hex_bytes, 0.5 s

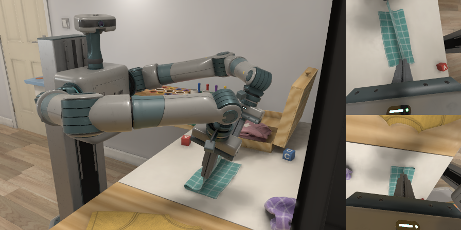R 96 470 800, -12 93 36, -84 -29 46, 1. L 198 474 1001, -36 93 -7, -80 -28 53, 2. Base. Camera 549, 0 33 94, 100 1 0

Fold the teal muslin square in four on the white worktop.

84C67990D6F080E817FFF7B86B68ED6FF81B7E5FFF800800800
